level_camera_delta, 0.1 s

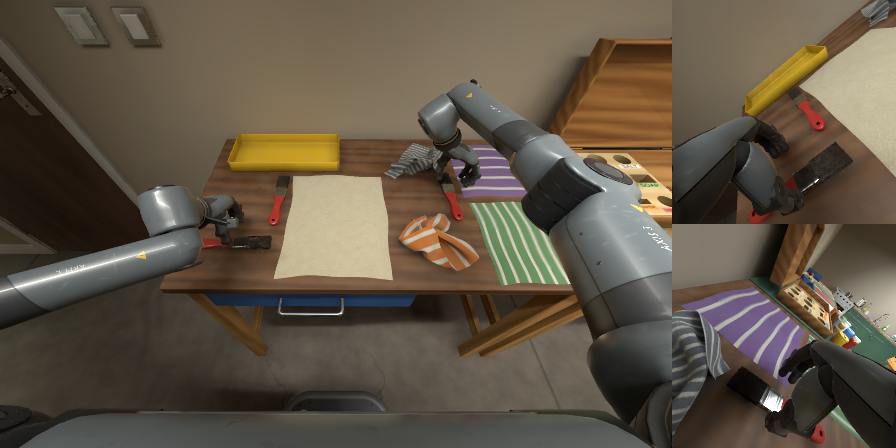R 339 509 575, 1 100 0, 100 -1 -1, 52, tips 17 13 124, 27 81 125, 6 81 125, -16 81 121. L -253 506 377, 0 100 0, 2 0 -100, 57, tips 17 -10 124, 27 -84 125, 6 -84 125, -16 -84 121. Base. Head 0 52. Camera 1415, 0 79 62, 100 0 0

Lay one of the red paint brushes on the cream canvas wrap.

R501508499t500499500i500500500m500499500r500500500 L501508498500500500501t500500500i500500500r500500500 B500500500 E501500
